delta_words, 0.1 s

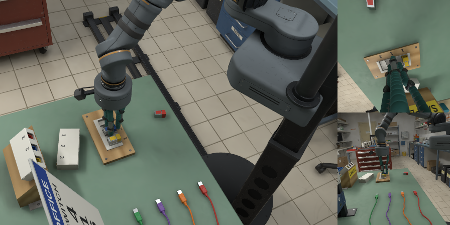R -55 942 677, -1 100 -1, 82 0 -58, 21. Base. Camera 1842, 10 78 62, 99 -12 0

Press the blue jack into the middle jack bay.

R left 1 up 3 tipaway 0 close 12 B500500500
